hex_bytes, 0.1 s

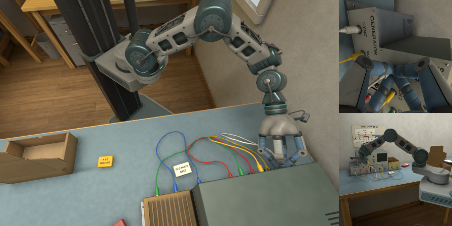R 352 508 123, 13 52 -84, -64 -61 -47, 5, tips 0 -16 154, 9 0 151, 0 8 151, -15 0 154. Base. Camera 664, -1 85 53, 100 1 0

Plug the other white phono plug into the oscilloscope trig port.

80F80D81E800800800FFF8008008008008008008008008008008008007FE800803
